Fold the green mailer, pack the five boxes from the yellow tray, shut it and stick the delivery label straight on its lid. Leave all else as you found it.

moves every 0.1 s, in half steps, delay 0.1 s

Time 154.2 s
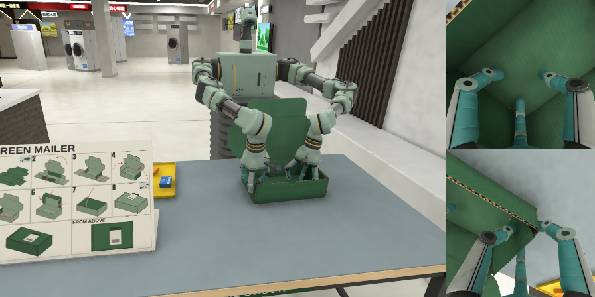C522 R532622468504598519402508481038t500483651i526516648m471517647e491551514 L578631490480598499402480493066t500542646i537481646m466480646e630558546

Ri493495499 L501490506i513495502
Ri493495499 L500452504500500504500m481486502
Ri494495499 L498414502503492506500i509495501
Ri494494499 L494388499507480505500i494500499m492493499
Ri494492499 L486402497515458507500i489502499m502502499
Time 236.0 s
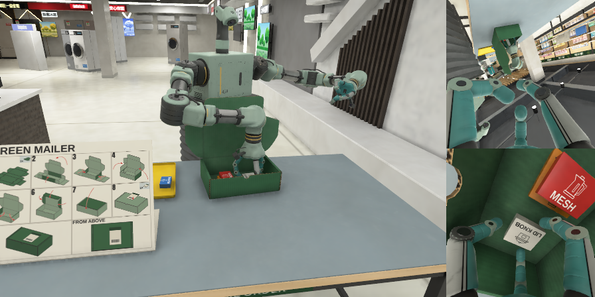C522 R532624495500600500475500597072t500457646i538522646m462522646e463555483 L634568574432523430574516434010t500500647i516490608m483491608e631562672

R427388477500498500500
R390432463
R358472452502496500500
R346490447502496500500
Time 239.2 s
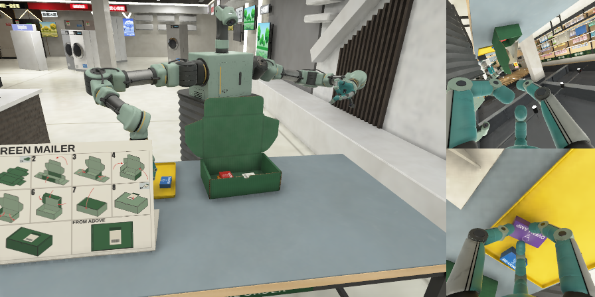C522 R435627473500600499458501591030t500480645i522512646m479512645e388546520 L634568575432523430574516434010t500500647i516490608m483491608e632563671

Rt500502500i492496498m506496498
R496514502i491496498m507495498
R496476502t500503499i490495497m508495497
R506434503t500501500i493496498m506496498
R544404502502504500500
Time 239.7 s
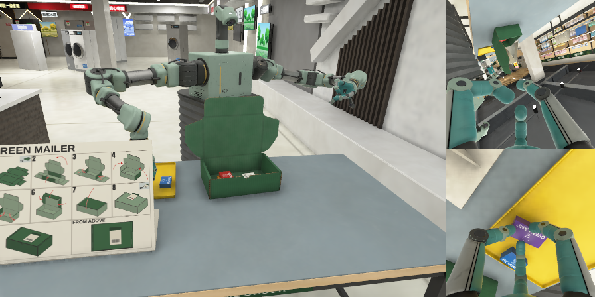C522 R435626473500600500458500591028t500481645i521511646m479511646e387546521 L634568574432524430574516434010t500500647i516490608m483491608e632563671

R591398505500508500500t500504499i492496497m508497497
R633420507500512500500i490496497m509496497
R657444506500516500500t500506498i489495496m510496496
R668464511502516500500m511495496
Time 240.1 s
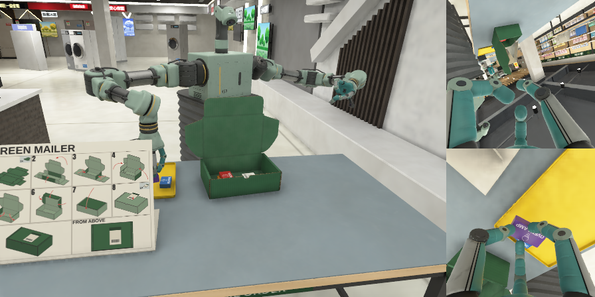C522 R450611473500600500462500593028t500481645i521511646m479510646e395545511 L634568575433524430574516434010t500500647i516490608m483491608e631562671

R669474517502516500500i488495495e614494398
R668484531500512500500t500506497m512495495e623494405
R665490543500508498500m511495496e630496414
R664496554500506498500e639500424
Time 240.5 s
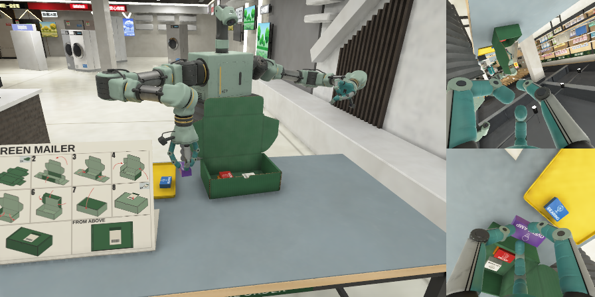C522 R480607476499600500470500595028t500481645i521511646m479510646e415544495 L634568574432524430574516434010t500500647i516490608m483491608e631562671

R662498556
R664498556500506500500
R664498554
R664498554500504498500
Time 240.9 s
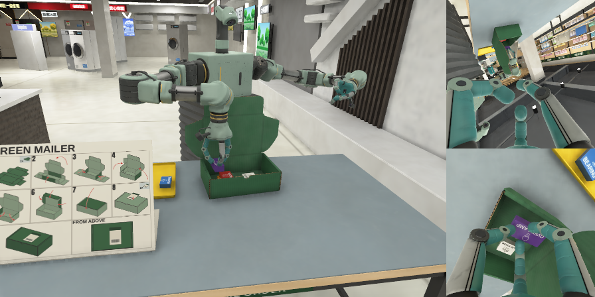C522 R508607485499600500473500596027t500481645i521511646m479510646e442544484 L634568575432524430574516434010t500500647i516490608m483491608e631562672

R654500551500504498500
R606498537
R554498521i489495495m511495495
R513498507i488494495m512495495
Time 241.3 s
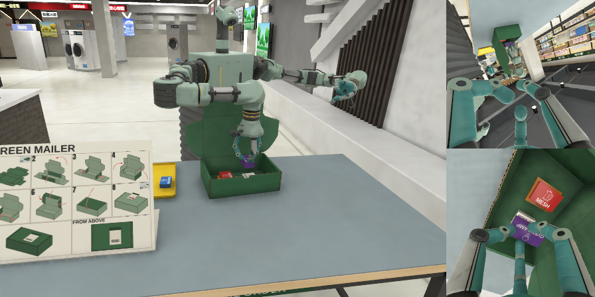C522 R532607493499600500475500597027t500481645i521511646m479510646e463546482 L635568575432523430574516434010t500500647i516490608m483491608e631562672

Ri489495495m511495495
hold
hold
hold
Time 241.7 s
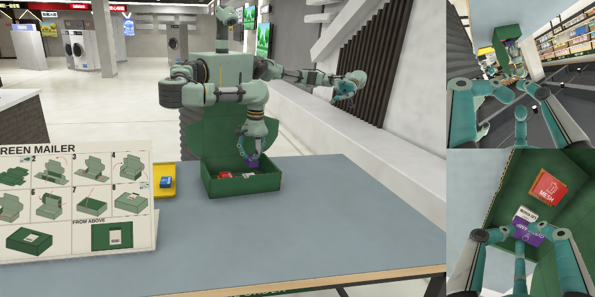C522 R533607493500600500475500597027t500481645i521511646m479510646e463546482 L634568575432524430574516434010t500500647i516490608m483491608e631562672

R498530500
R496560500
R496578500
R498574500
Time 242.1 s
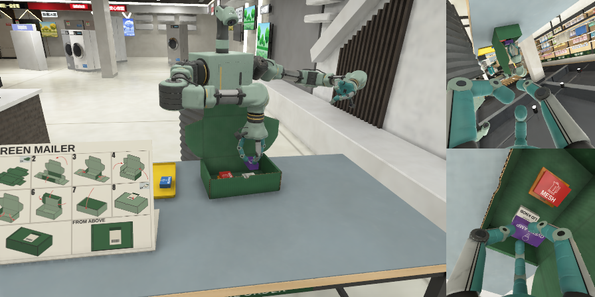C522 R533613493500600500475500597027t500481645i521511646m479510646e463551482 L634568575432523430574516434010t500500647i516490608m483491608e631562672

R498558500
R498542502
R496524502
R496518502t500506497i487494494m513495494
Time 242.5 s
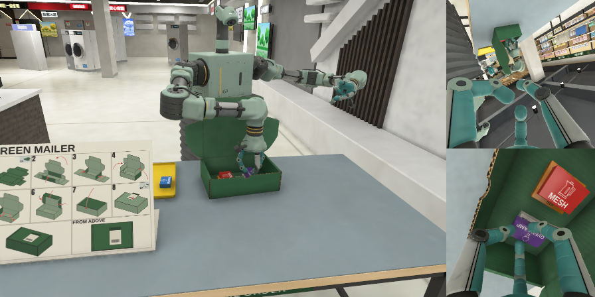C522 R533622493500600500475500597027t500482645i521510646m479510646e463555483 L634568575432523430574516434010t500500647i516490608m483491608e631562672

Rt500508497i485493494m514494494
Rt500509497i484493493m516493493
hold
hold
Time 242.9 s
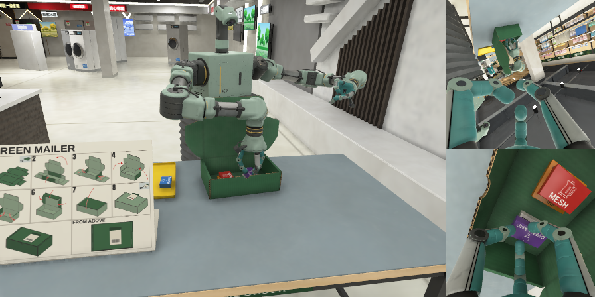C522 R533622493500600500476501597027t500482644i521510646m479510646e464555483 L634568575432523430574516434010t500500647i516490608m483491608e631562671

R494510503t500506497i486494494m513494494
R494502503t500493501i499501499m501501499
Rt500478502i513509501m487509501
R496500500t500474502i518513501m482513501
R496488500t500473502i519514501m480514501
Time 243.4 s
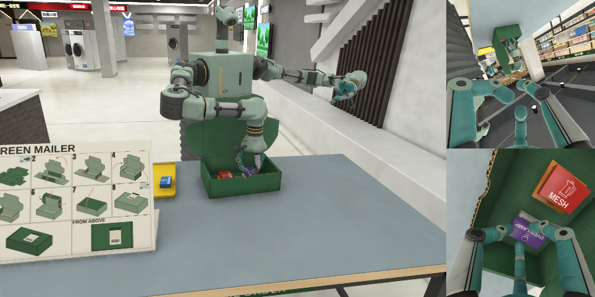C522 R533622493500600500475500597052t500465646i530516646m471516646e464555483 L634568574432523430574516434010t500500647i516490608m483491608e631562672

R494468501t500488500i510507500m489507500
R478426496t500497500i503502500m496502500
R455398489
R411410473500502500500
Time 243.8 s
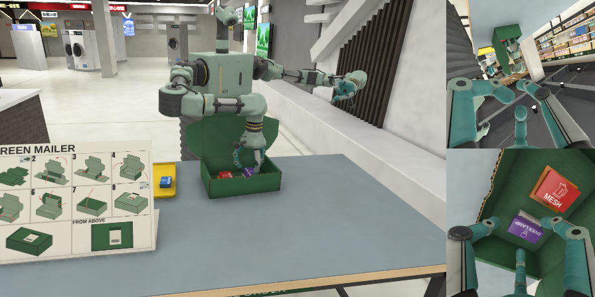C522 R530613492500600500475500597076t500454646i539523647m460523647e460549482 L634568575432523430574516434010t500500647i516490608m483491608e631562672

R371446461500504500500t500501500
R344480452
R334492449500506500500
R334496449
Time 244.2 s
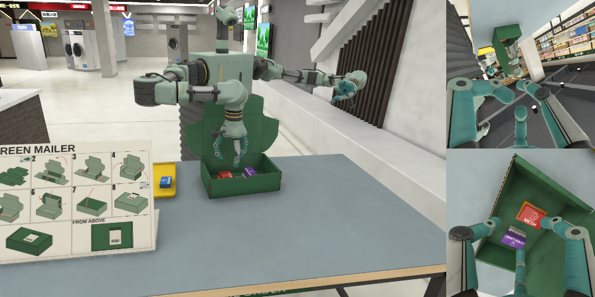C522 R507606485500600500478500597075t500454646i539523647m460523647e436545486 L634568575432523430574516434010t500500647i516490608m483491608e631562672

R334496449500506500500
R334496453
R333500461500506502500
R334508485500508502500
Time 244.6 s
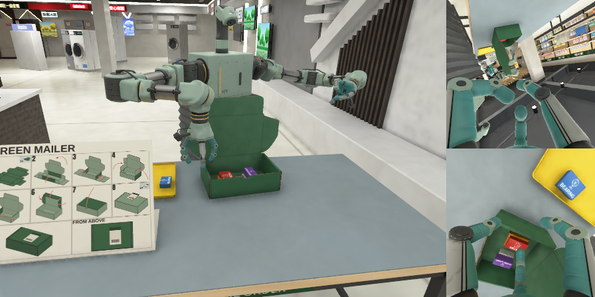C522 R478606476501600500480500598075t500455646i539523647m460523647e411544498 L634568575432523430574516434010t500500647i516490608m483491608e631562672

R339522516500512502500
R363544558500516500500
R398560585500518500500
R441550572500514500500
